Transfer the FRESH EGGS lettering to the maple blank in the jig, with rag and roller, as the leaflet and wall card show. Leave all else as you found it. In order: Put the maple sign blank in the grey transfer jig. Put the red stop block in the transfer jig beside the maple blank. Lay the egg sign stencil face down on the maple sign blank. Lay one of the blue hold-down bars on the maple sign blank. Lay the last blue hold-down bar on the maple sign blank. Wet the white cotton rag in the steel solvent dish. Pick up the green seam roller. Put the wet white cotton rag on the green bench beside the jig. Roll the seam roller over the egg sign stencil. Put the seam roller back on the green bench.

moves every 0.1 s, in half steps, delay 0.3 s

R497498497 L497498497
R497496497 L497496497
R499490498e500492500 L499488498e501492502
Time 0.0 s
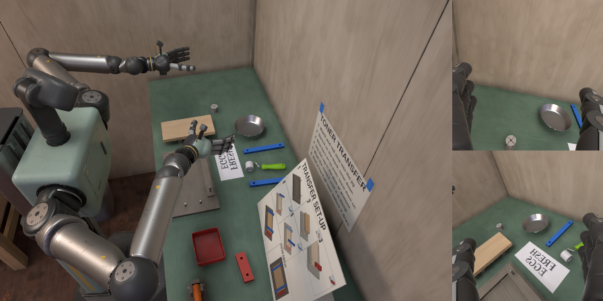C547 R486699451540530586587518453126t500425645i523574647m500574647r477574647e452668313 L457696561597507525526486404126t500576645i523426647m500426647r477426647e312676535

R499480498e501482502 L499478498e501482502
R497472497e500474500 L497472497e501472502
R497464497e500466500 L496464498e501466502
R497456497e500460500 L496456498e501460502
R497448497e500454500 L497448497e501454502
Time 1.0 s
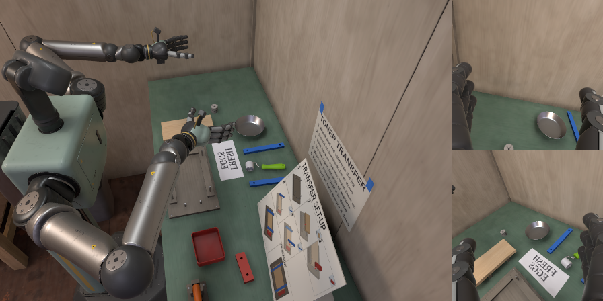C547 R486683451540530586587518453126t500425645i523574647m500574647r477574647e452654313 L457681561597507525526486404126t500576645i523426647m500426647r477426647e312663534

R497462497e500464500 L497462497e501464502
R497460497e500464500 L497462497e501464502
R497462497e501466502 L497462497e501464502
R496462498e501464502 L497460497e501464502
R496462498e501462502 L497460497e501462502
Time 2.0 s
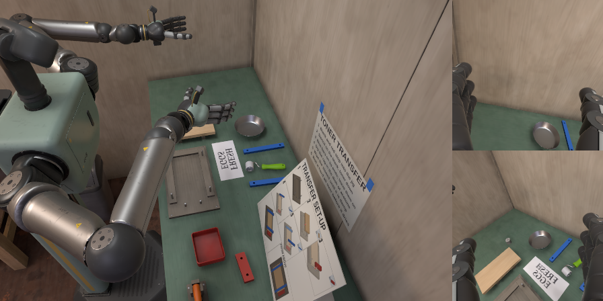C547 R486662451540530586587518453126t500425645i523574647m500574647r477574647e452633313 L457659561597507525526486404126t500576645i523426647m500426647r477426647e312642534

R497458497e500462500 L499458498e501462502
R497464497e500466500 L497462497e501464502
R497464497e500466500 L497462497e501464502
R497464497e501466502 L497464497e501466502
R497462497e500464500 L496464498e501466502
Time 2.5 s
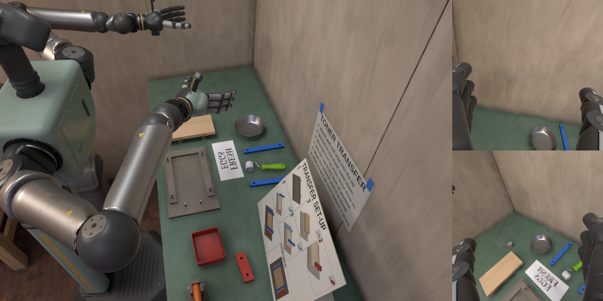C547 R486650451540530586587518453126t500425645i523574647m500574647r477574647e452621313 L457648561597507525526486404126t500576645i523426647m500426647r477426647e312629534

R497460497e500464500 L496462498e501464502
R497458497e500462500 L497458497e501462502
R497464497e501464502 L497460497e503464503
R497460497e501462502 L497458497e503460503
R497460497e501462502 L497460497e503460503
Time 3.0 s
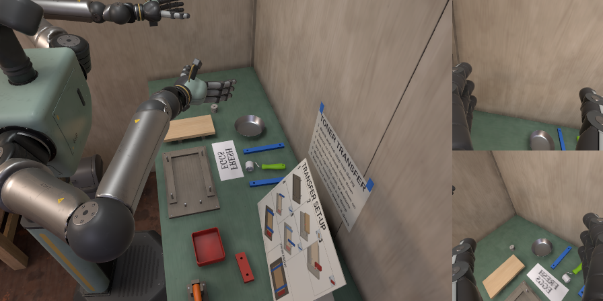C547 R486641451540530586587518453126t500425645i523574647m500574647r477574647e452613313 L457639561597507525526486404126t500576645i523426647m500426647r477426647e312621534

R497466497e503464500 L497466497e503464503
R497476497e503472500 L497474497e503472503
R497486497e501484502 L497484497e503484503
hold
hold
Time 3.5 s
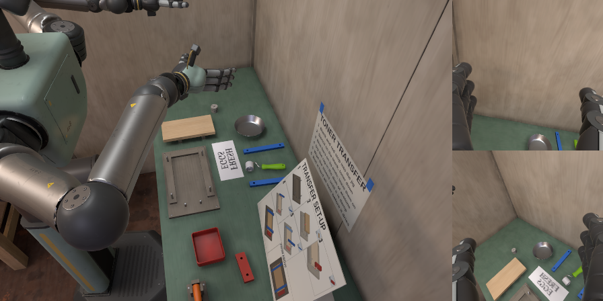C547 R486631451540530586587518453126t500425645i523574647m500574647r477574647e452601313 L457629561597507525526486404126t500576645i523426647m500426647r477426647e312609535

hold
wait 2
B500500502
B501502513
B503504530
B505506545
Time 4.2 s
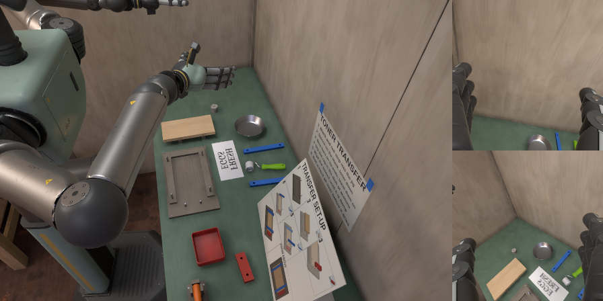C547 R486631451540530586587518453126t500425645i523574647m500574647r477574647e452600313 L457628561597507525526486404126t500576645i523426647m500426647r477426647e312609535

B506507550
B506506545
R497498500 B504504530
hold
hold
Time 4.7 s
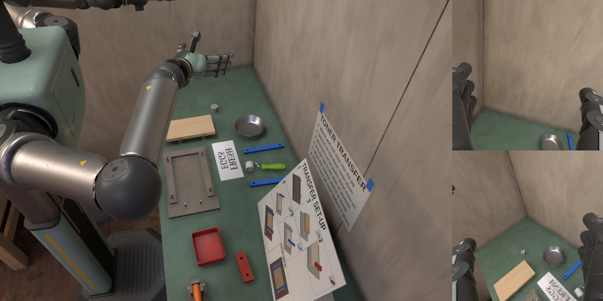C547 R483631468530530591592518464126t500425645i523574647m500574647r477574647e466600327 L441628573593507536537486408126t500576645i523426647m500426647r477426647e300609530

hold
hold
hold
hold
hold
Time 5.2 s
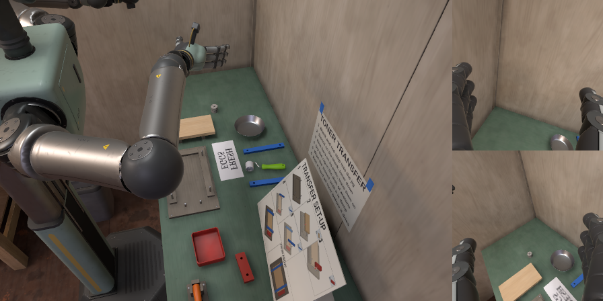C547 R481631475525530592593518469126t500425645i523574647m500574647r477574647e471600334 L433628578591507541542486410126t500576645i523426647m500426647r477426647e295608528

hold
hold
hold
L501520486492504506500
L505550478485508513500
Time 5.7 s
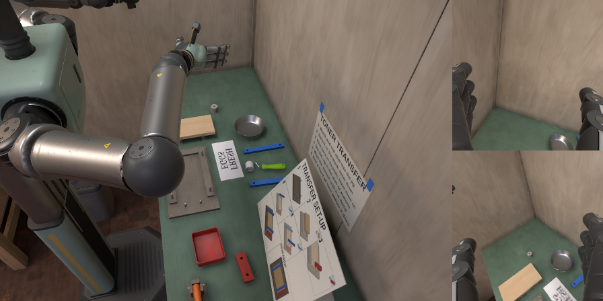C547 R481631476525530592593518469126t500425645i523574647m500574647r477574647e472600334 L434629579591507541542486410126t500576645i523426647m500426647r477426647e295609528

L505576466477512519500
L508594457471514525500
L509600453471514528500
L510602450471516530500e537482540
L509602453473516533500e543486547
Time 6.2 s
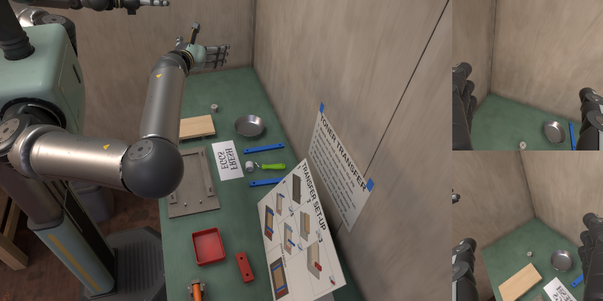C547 R481631476525530592593518469126t500425645i523574647m500574647r477574647e471600334 L435639574592519535538480410126t500576645i523426647m500426647r477426647e296605529

L509604453476516536500e554488557
L512604453479516537500e566494565
L511604454480516538500e573504567
L511604451484516540500e581516570
R497498497 L512602453490514540500e589530571
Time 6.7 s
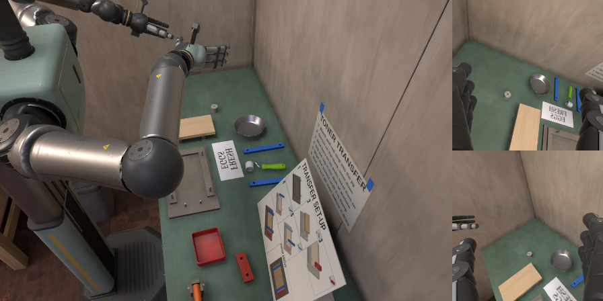C547 R481631476525530592593518469126t500425645i523574647m500574647r477574647e471600334 L438668561585552512533467412126t500576645i523426647m500426647r477426647e307600540

L512604450492514543500e605544571
L512604450495516544500e608558565
L512604450500516543500e619580556
L514606449504516541500
L514608449508514543500
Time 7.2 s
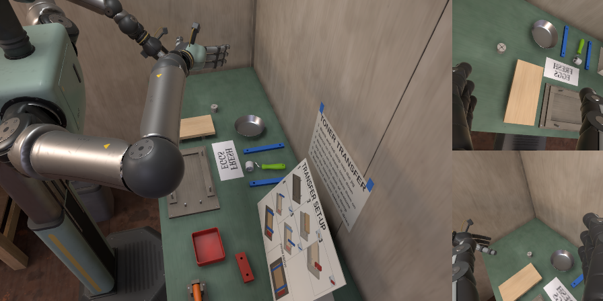C547 R481631476525530592593518469126t500425645i523574647m500574647r477574647e471600334 L441701547557582491533468411126t500576645i523426647m500426647r477426647e335610562

L512606450512514542500
L513604447515516540500
L511598448517514535500
L507576459516512528500e614570471
L505552472513508518500e582546472
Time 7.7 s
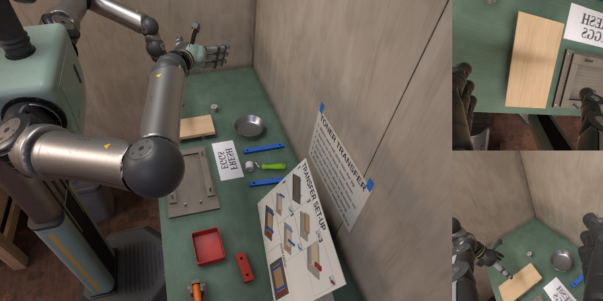C547 R481631476525530592593518469126t500425645i523574647m500574647r477574647e471600334 L444728535523597489530483406126t500576645i523426647m500426647r477426647e363631569

L501526486508504509500
L495508494
hold
L499498498
L502502499
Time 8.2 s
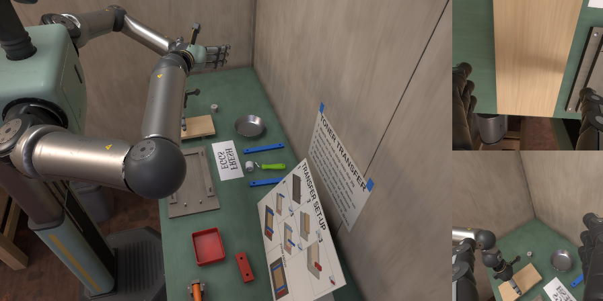C547 R481631476525530592593518469126t500425645i523574647m500574647r477574647e471600334 L446747526500600500522500402126t500576645i523426647m500426647r477426647e388649564

L513520497
L522540495501502502500
L520550493
L513552494500502500500
L506546498
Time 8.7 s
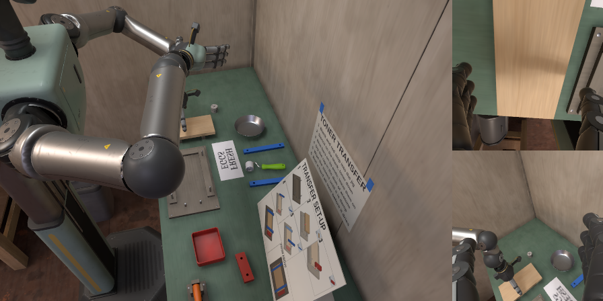C547 R481631476525530592593518469126t500425645i523574647m500574647r477574647e471600334 L447749526500600500522500402126t500576645i523426647m500426647r477426647e389650563

L500536500
L499520498
hold
hold
hold
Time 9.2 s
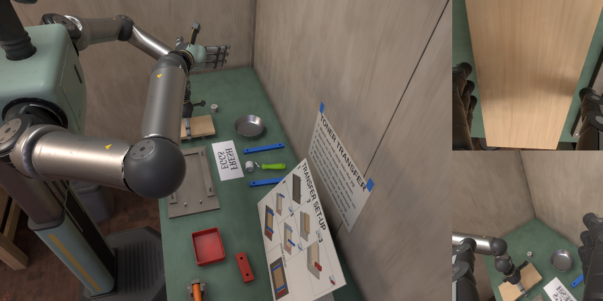C547 R481631476525530592593518469126t500425645i523574647m500574647r477574647e471600334 L451762526499600500521500402126t500576645i523426647m500426647r477426647e394657559

hold
hold
L496496498
hold
L497496497
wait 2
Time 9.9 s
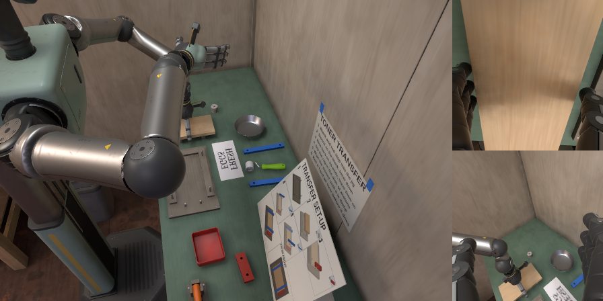C547 R481631476525530592593518469126t500425645i523574647m500574647r477574647e471600334 L451762526500600500521500402126t500576645i523426647m500426647r477426647e394657559

Lt500498500i500502500m500502500r500502500
Lt500495500i500505500m500505500r500505500
Lt500492500i500508500m500508500r500508500
Lt500490500i500510500m500510500r500510500
Lt500490500i500499500m500499500r500499500
Lt500493502i500501501m500501501r500501501
Lt500483505i500509503m500509503r500509503
Lt500472505i500520504m500520504r500520504
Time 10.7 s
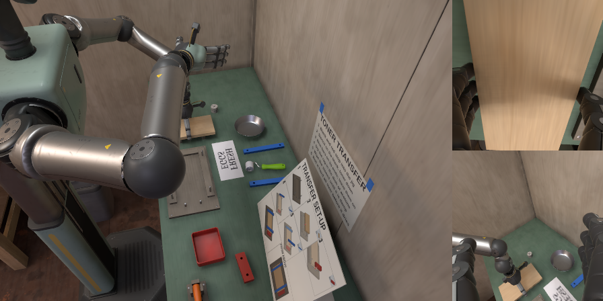C547 R481631476525530592593518469126t500425645i523574647m500574647r477574647e471600334 L451762526500600500521500402117t500569645i523434647m500434647r477434647e393657559

Lt500467503i500522503m500522503r500522503
Lt500466502
hold
Lt500465502
hold
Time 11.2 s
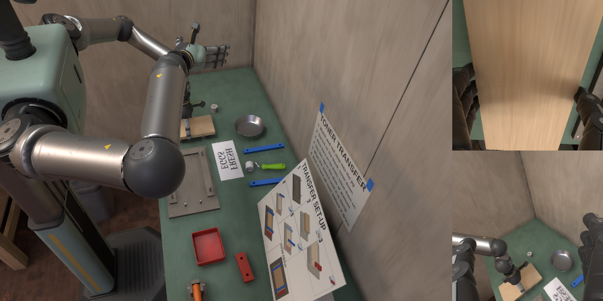C547 R481631476525530592593518469126t500425645i523574647m500574647r477574647e471600334 L451762526500600500521500402114t500566646i523434647m500434647r477434647e393657559

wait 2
L497472497
L497440497
L502408499500490500500
L499392493497478500500e504444517
L503410463496464501500e523448509
L505450432494452502500e544468494
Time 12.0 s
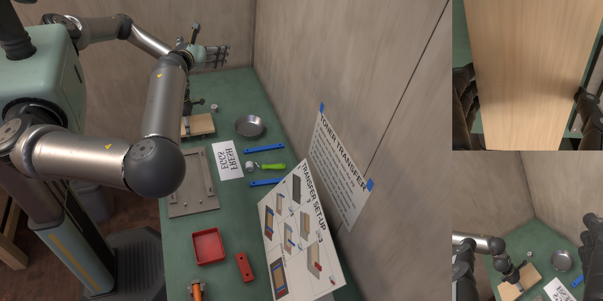C547 R481631476525530592593518469126t500425645i523574647m500574647r477574647e471600334 L451756525500600500521500402114t500566646i523435647m500435647r477435647e393654561

L509478403494446505500e567482480
L510494389495446504500e582488467
L511500380497444505500e593486458
L509500382498444504500e592496448
L508500383500446503500e590500439
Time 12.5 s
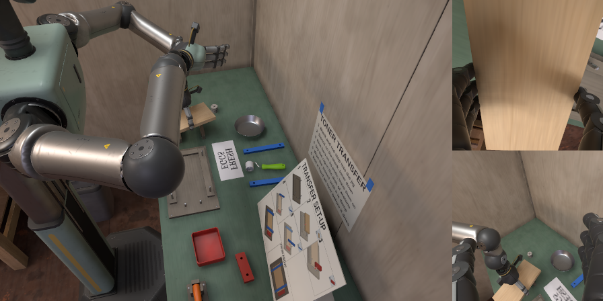C547 R481631476525530592593518469126t500425645i523574647m500574647r477574647e471600334 L452739510499600495558497419114t500566646i523435647m500435647r477435647e404643560

L506500384501446504500e592498426
L508500383501446504500e589500419
L508504386503446503500e582502411
L507514397504446502500e571508408
L505528417504448502500e549522419
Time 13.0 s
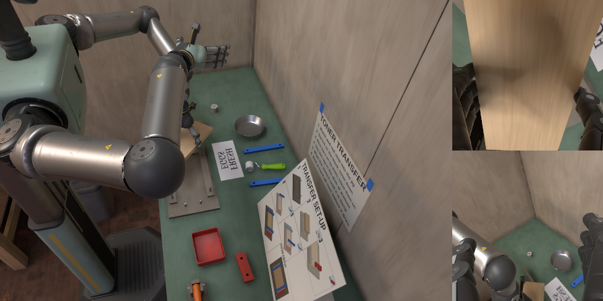C547 R481631476525530592593518469126t500425645i523574647m500574647r477574647e471600334 L455740482498600494589499454114t500566646i523435647m500435647r477435647e425642547

L501554452506452500500
L497572484504456499500
L496568501504464499500
L495550504504474499500
L497528503502486499500
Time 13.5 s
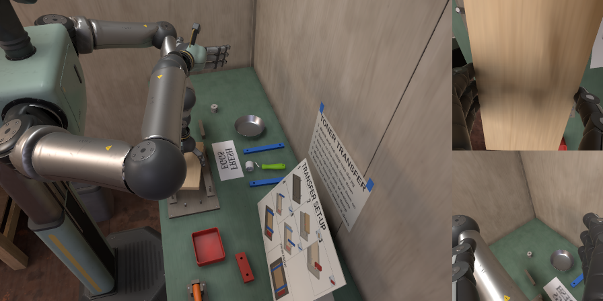C547 R481631475525530592593518469126t500425645i523574647m500574647r477574647e471600334 L457748457499600498600501502114t500566646i523435647m500435647r477435647e441648525

hold
hold
hold
hold
hold
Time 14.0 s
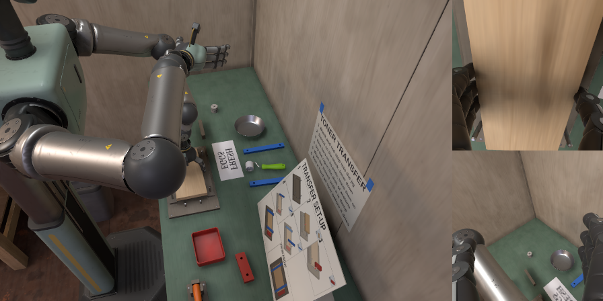C547 R481631476525530592593518469126t500425645i523574647m500574647r477574647e471600334 L457760458500600500597500523114t500566646i523435647m500435647r477435647e439656522

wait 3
L498504501500502500500
L500512503
L497510503500502500500
hold
hold
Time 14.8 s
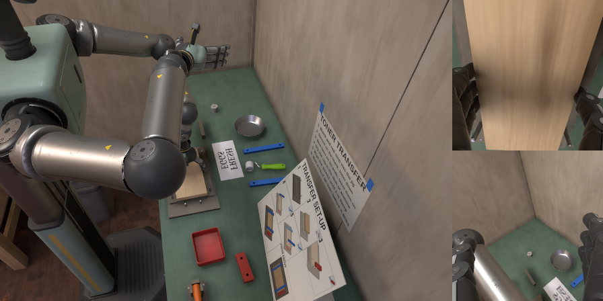C547 R481631476525530592593518469126t500425645i523574647m500574647r477574647e471600334 L457761458500600500598500521114t500566646i523435647m500435647r477435647e439656522

hold
L500502500
L498510501
L497510503
L497504505
L497504505
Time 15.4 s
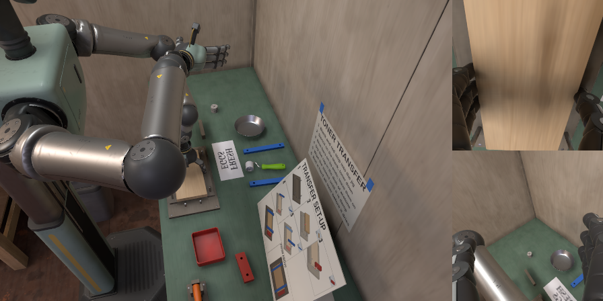C547 R481631476525530592593518469126t500425645i523574647m500574647r477574647e471600334 L458763458500600500598500521114t500566646i523435647m500435647r477435647e439657521

L497506505
hold
hold
L498502504t500483503i500510502m500510502r500510502
L498498504t500500501i500500501m500500501r500500501
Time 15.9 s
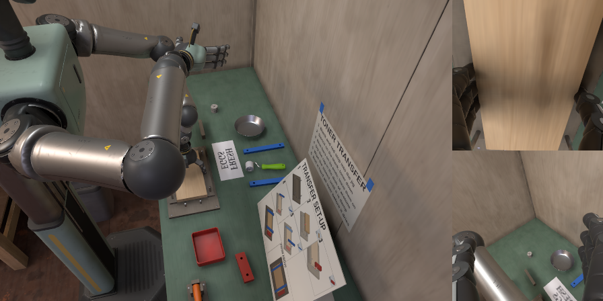C547 R481631475525530592593518469126t500425645i523574647m500574647r477574647e471600334 L457764458500600500598500521114t500566646i523435647m500435647r477435647e438658522

L497496503t500501500i500499500m500499500r500499500
hold
Lt500499500i500499500m500499500r500499500
Lt500501500
Lt500505500i500495500m500495500r500496500
Lt500508499i500495500m500495500r500495500
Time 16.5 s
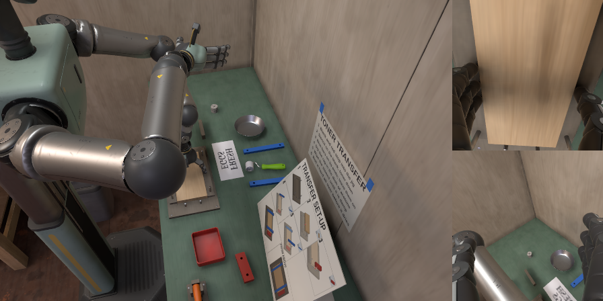C547 R481631476525530592593518469126t500425645i523574647m500574647r477574647e471600334 L457763459500600500598500521118t500568646i523433647m500433647r477433647e438658522

L498498501t500506500i500496500m500496500
Lr500498500
Li500499500m500499500
Ri500505498r500505498 Lt500499500r500499500
Ri500514493r500514493
Ri500523487r500523487
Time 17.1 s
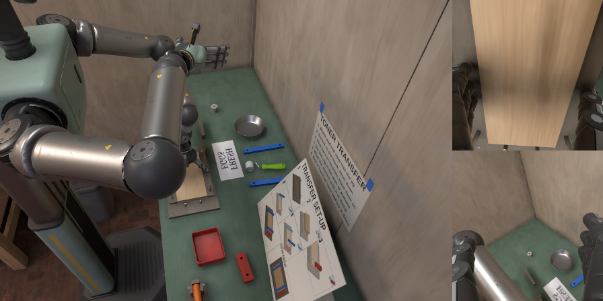C547 R481631476525530592593518469126t500425645i523574647m500574647r477574647e471600334 L457763459500600500598500521126t500577645i523426647m500426647r477427647e438658522

hold
Ri500513491r500513491
Ri500509493r500509493
hold
hold
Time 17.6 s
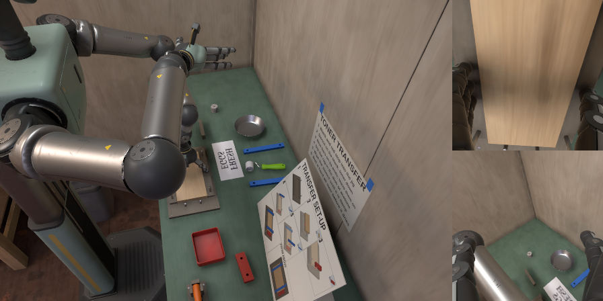C547 R481631476525530592593518469126t500425645i523597634m500574647r477597634e471600334 L457763459500600500598500521126t500576645i523426647m500426647r477426647e438658522

R502518480495504504500t500502500m500499500 L497470500
R507538459491506508500t500505500m500495500 L497438500502502499500
R511558436486510512500 L499408498501502492500e513446518
R515572422480512514500t500504500m500496500 L498394504500500487500e516418525
R517580412479514515500t500503501m500495502 L502404543500500476500e493418556
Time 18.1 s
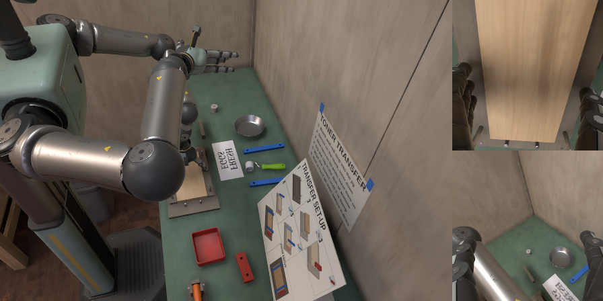C547 R482634473526533591592519467126t500426645i523603629m500573647r477603629e471600333 L457759459500600500598500521126t500576645i523426647m500426647r477426647e438657523

R518582413479514515500t500512503i500497502m500481504r500497502 L503434584501500470500e455444589
R518582419477514517500t500501499i500500499m500500499r500500499 L504458612501500467500
R518582419477516517500t500505501i500499501m500492501r500499501 L506468624500500466500
R519582418477516517500t500496498i500502498m500509497r500502498 L507472625501500467500
R518584413477514517500e478514471 L507472623501500467500
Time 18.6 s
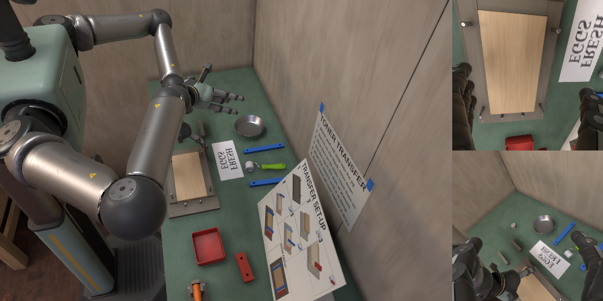C547 R487655450530551580585524453106t500435647i523601631m500559650r477601631e465605320 L459737470520598500596481520126t500576645i523426647m500426647r477426647e436639535

R520582412479514518500e479510473 L509472618500500469500
R521580411480516517500 L508472620500500466500
R520582412477514517500 L506472621500500466500
R518582413477514517500 L507474615501500467500
R521584414477514517500 L507478594501500473500
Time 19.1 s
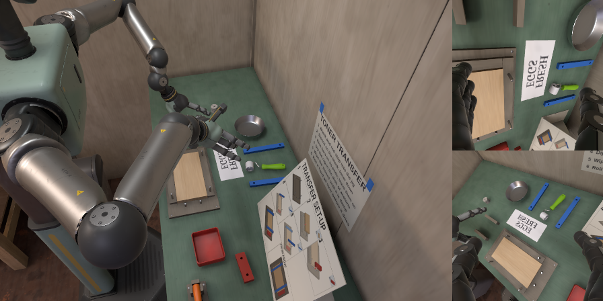C547 R494680424530572562571526435116t500432645i523602629m500566647r477602629e457611308 L462728507550586500584451520126t500576645i523426647m500426647r477426647e387633567

R522586412477516517500 L506484566502502480500
R522584412479516515500e503510503 L506492532
R521584411480514517500e505508506 L501498507499500496500
R521582411480514517500
R520582412477514517500
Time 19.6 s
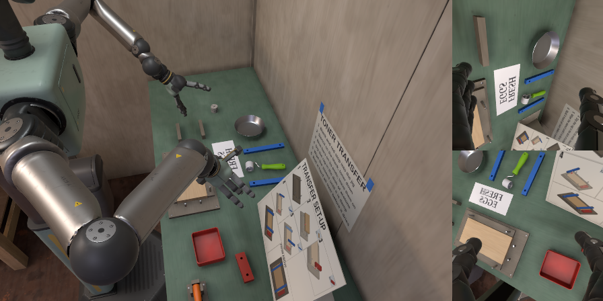C547 R499704401525587542558522421117t500432645i523602629m500567647r477602629e455615305 L464724529566575501573435520126t500576645i523426647m500426647r477426647e362630569

R518584413477516517500
R519582415479516515500
R519582415479514515500
R521584417479514515500
R515586435479514515500
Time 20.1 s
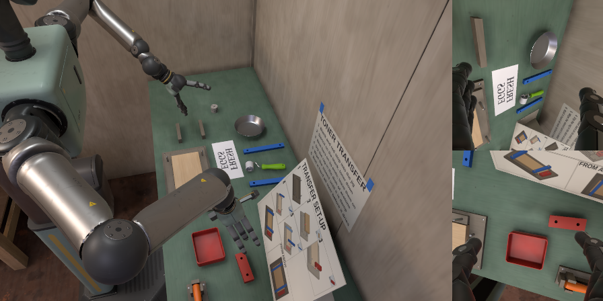C547 R505725379515596523544514412117t500432645i523602629m500567647r477602629e457619307 L464724529567574501573434520126t500576645i523426647m500426647r477426647e361630569

R511586454480514514500e546534560
R505576478486510512500e538532557
R500558494491506508500
R497530500494504502500
R496508501497502500500
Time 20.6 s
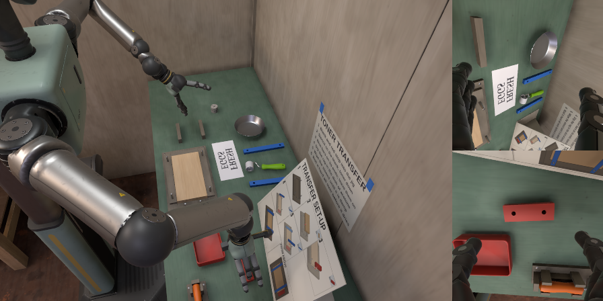C547 R509748361502600504531503405117t500432645i523602629m500567647r477602629e466627318 L464723528567574501573434520126t500576645i523426647m500426647r477426647e361630569

hold
hold
hold
hold
R499498498
